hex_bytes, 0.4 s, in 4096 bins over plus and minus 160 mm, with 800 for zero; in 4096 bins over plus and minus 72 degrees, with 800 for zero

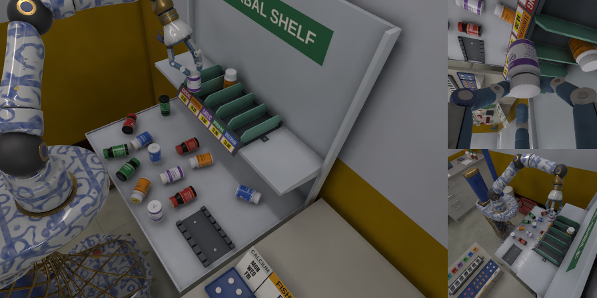R -64 592 849, 46 83 -32, 85 -32 42, 37, tips 0 -25 147, 29 17 148, -19 10 146. Base. Camera 1728, 4 76 65, 100 -5 0

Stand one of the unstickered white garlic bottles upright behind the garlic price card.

6CCC3BA4573B80D738D74800800800800800800800800800800800800
